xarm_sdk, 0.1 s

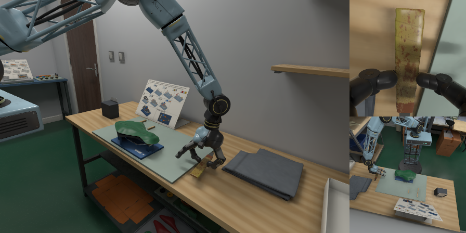R 588 -490 53, 0 8 -100, -1 100 8, 25, tips 0 -27 158, 30 110 168, 0 22 160, -30 114 166. Base. Camera -36 -726 514, 79 50 -36, 55 -84 4
arm.set_servo_cartesian([588.4, -490.1, 53.5, 175.3, -0.1, -179.5])
arm.set_gripper_position(142)
arm.move_thumb(0.0, -26.6, 158.0)
arm.move_index(30.3, 110.3, 167.6)
arm.move_middle(0.0, 22.2, 160.2)
arm.move_ring(-30.3, 114.1, 165.6)
base.move(0.0, 0.0, 0.0)

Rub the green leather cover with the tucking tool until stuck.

arm.set_servo_cartesian([589.3, -489.6, 55.4, 175.1, -0.3, -179.4])
arm.set_gripper_position(58)
arm.move_thumb(0.0, -19.1, 155.0)
arm.move_index(30.3, 106.3, 170.6)
arm.move_middle(0.0, 11.7, 155.2)
arm.move_ring(-30.3, 109.2, 168.7)
base.move(0.1, 0.0, 0.0)
